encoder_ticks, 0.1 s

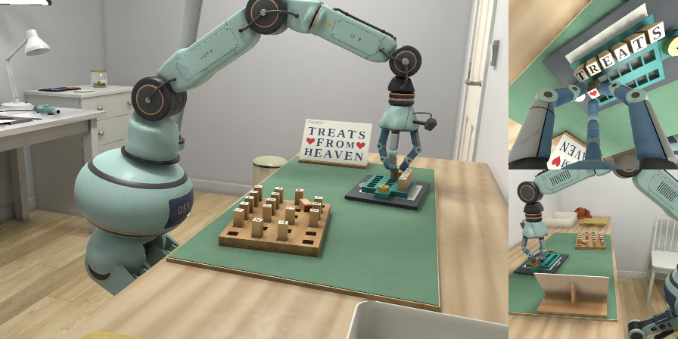R joints -3 37 66 -1 66 161, 598 36 68, 1 0 -100, -92 -39 0, 22, tips 0 -20 146, 16 9 146, -16 9 146. Torso joints 155. Base. Camera 652 -1195 345, -31 92 -24, 94 33 3
2009,2466,2795,2038,2799,3878,22,0,-20,146,16,9,146,-16,9,146,155,0,0,2048

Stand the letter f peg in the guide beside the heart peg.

2009,2456,2789,2038,2815,3878,24,0,-20,146,17,10,146,-17,10,146,155,0,0,2048
